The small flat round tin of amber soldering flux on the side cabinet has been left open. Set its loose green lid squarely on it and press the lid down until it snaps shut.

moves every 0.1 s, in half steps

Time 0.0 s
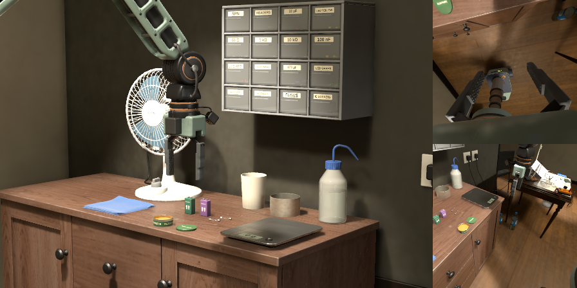C509 R480579640500600500576500435080e424452604

hold
R500500510500502500500
R497500527500508500500
R496502554500514500500
R494506578500520500500
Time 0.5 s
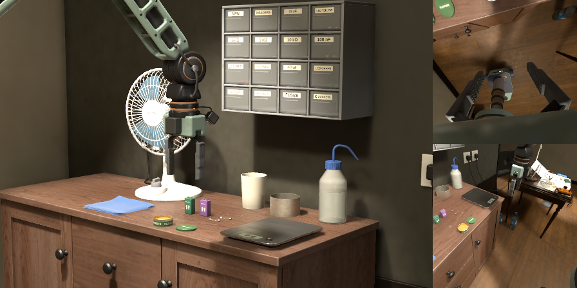C509 R480579643500600500574500433080e423453606

R492514603500526500500
R492522621500530500484
R491532632500534500500
R490542636500536500500
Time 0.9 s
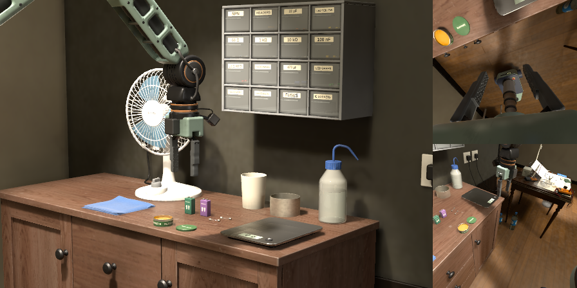C509 R479582660500600500563500423064e423459617

R490552636500536500500
R491562632500536498500
R490574624500536498500
R490586614500536498500
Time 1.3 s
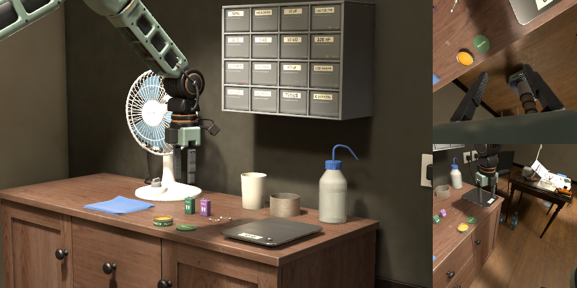C509 R478591680500600499547500412064e423471632

R493592595502534500500
R495592574502530500500
R496582547502524500500
R497566527502518500500
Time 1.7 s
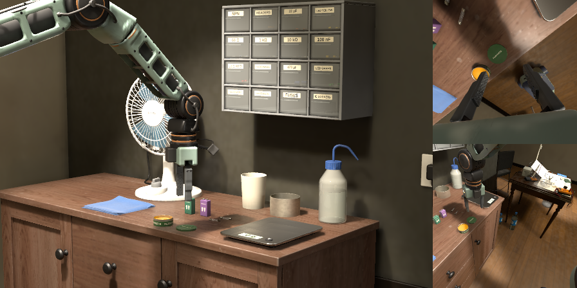C509 R477605693500600500531500405064e423487642

R498546513500512498500
hold
hold
R500502500502502500500
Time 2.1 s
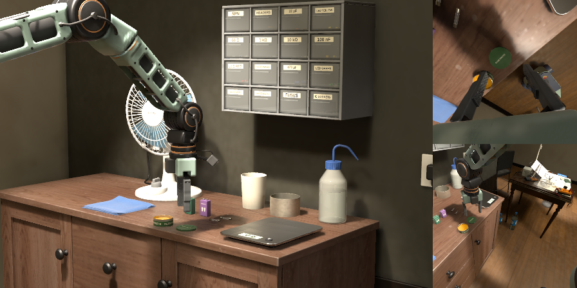C509 R476611695500600499526499404064e423492645

hold
hold
R500500502500500500500
R503508508
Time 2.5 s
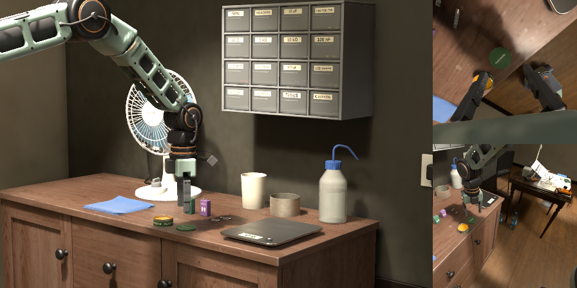C509 R476611695500600500526500403064e423491644

R506518513
R507536515
R507546515
R504546509
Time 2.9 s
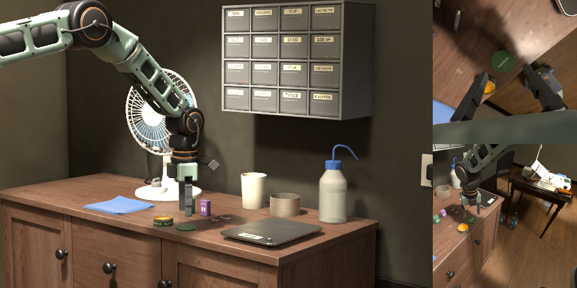C509 R477615697500600500526500403064e424497646

R503540506
R500536502
R500534502
R500532500
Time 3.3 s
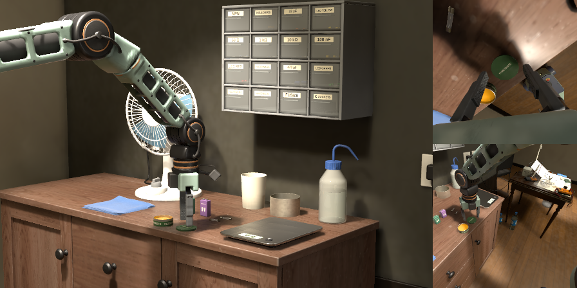C509 R478621698500600500526500403064e424502647

R500526500500500500494
R500518500
R500514498
hold
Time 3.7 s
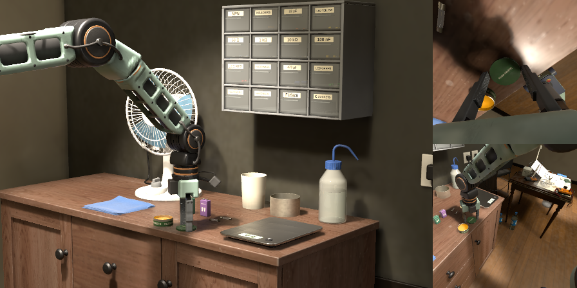C509 R478625698500600500526500403057e425505647

hold
R500504498500500500460
R500504500500500500490
R500504500500500500490
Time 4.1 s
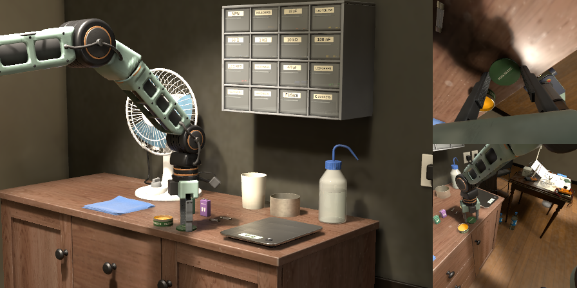C509 R478625698500600500526500403053e425506647

R500504500500500500490
R500504500500500500490
hold
hold
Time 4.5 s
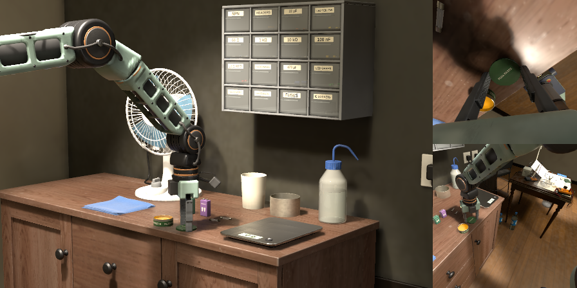C509 R478625698500600500526500403053e425506647

hold
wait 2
R500494500
R500482500
R496464501
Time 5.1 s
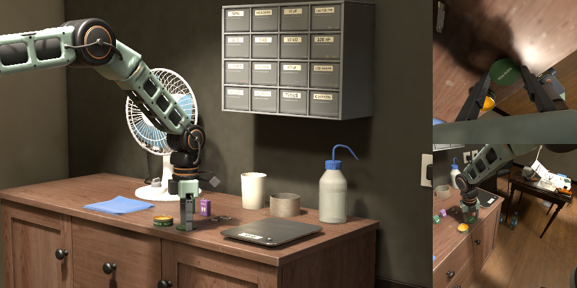C509 R478625698500600500526500403053e425505647

R492442503
R481426509
R469416520
R450422529
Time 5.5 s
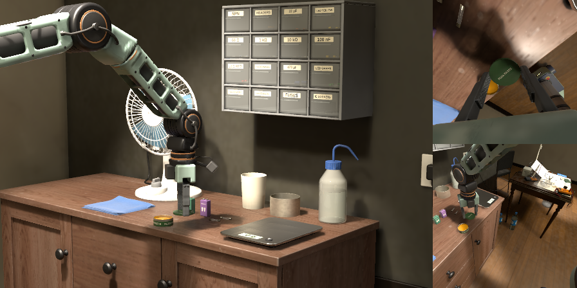C509 R475614700500600500526500403053e423497647

R436438540
R434464540
R440488537
R454502529
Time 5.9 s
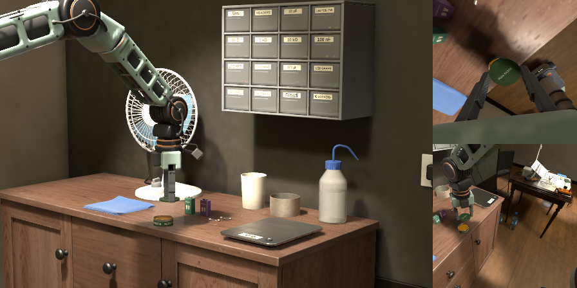C509 R465608706500600500526500403053e416490650

R467508520
R482508511
hold
hold
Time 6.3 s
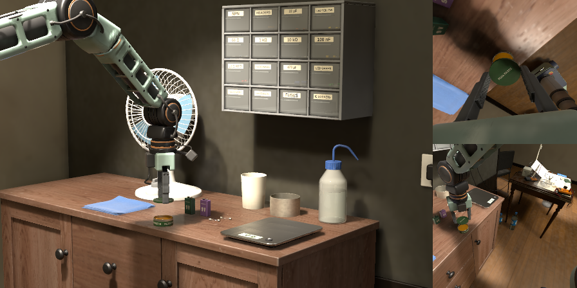C509 R462610708500600500526500403053e414490651

hold
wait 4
R498512500507500503500
R498528500513500504500
R498540498521500506500
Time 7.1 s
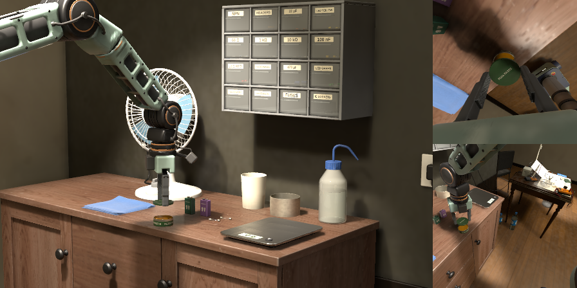C509 R462612708499600503526504404053e415491651

R498544498525500506500
R498538498525500506500
R500530500521500506500
R500520500515500503500
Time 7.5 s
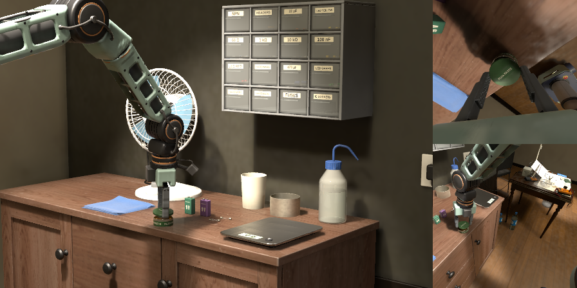C509 R462618708496599516526516405053e422492646

R498514500
R499508504502500500500
R497504509496500499500
R497504509487500496500
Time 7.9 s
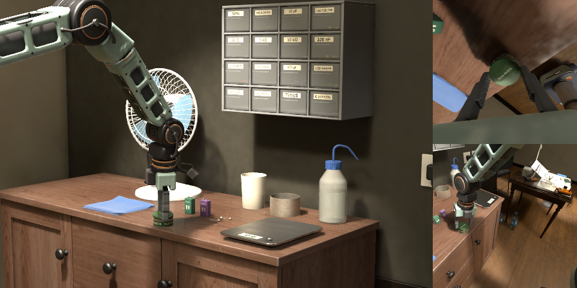C509 R462619709496598517526518405053e423493645

R497506507479500494500
R498506502472500493500
R498508502472500493500
R500510500479500494500
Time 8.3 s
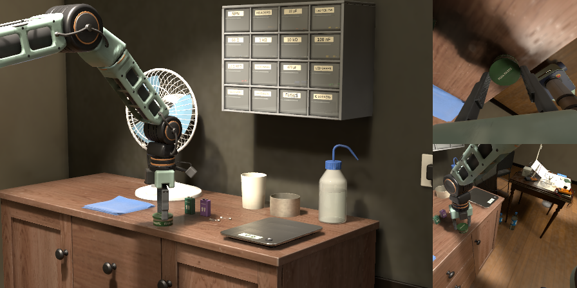C509 R462620709499600504526504404053e417497651

R500512500
R500516500
R500518500
R498522500
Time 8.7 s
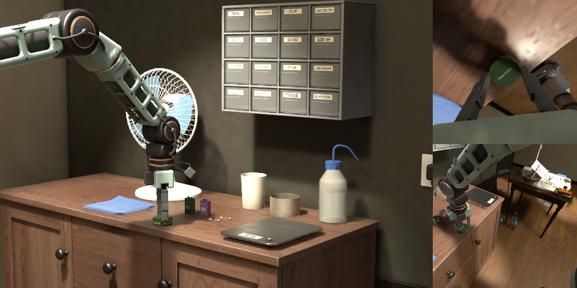C509 R462621709500600500526500403053e415500654

R500522498
hold
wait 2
R500510498
R500502498500500500513
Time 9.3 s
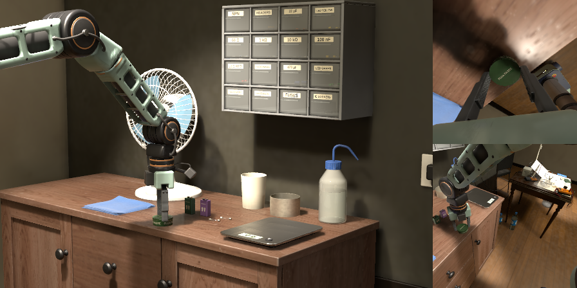C509 R462622709500600500526500403053e415501654

hold
R500500498
hold
hold
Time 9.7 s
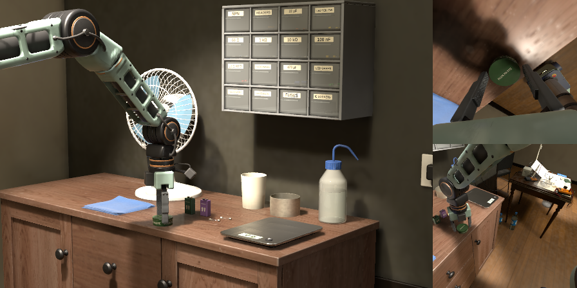C509 R462622709500600500526500403066e415500654

hold
R500496500
R500486500
R500472500500500500514
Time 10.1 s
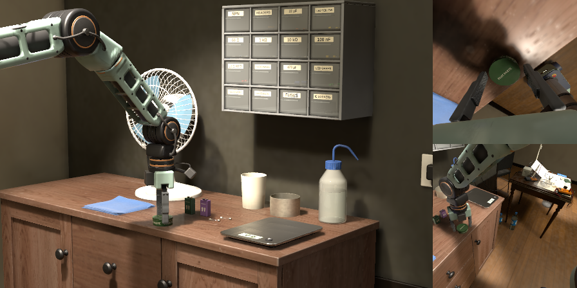C509 R462621709500600500526500403066e415500654

R500448500
R500430500
R500414498
R500406498
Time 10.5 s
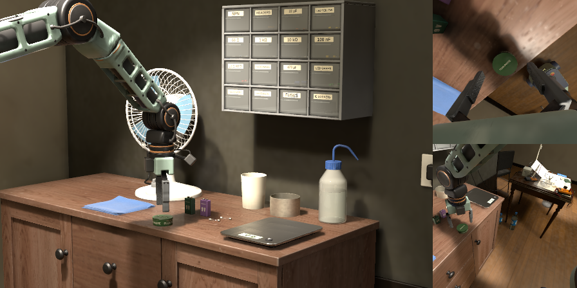C509 R462611709500600500526500403080e414493653

R500412498
R500426498
R500452500
R500474500
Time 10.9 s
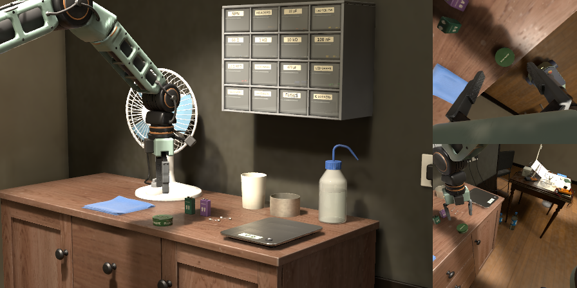C509 R462600709500600500526500403080e412485651

hold
hold
hold
hold
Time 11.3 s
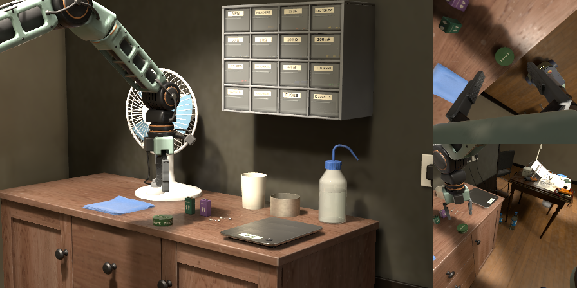C509 R462599709500600500526500403080e412484650

hold
hold
hold
hold
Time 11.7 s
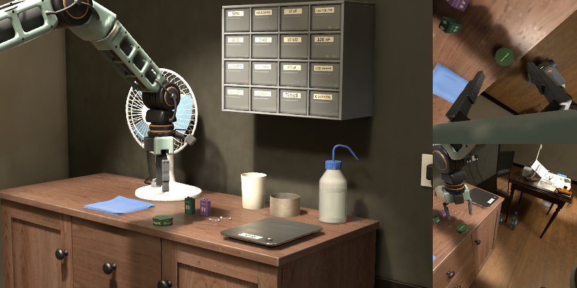C509 R462599709500600500526500403080e412484650

done
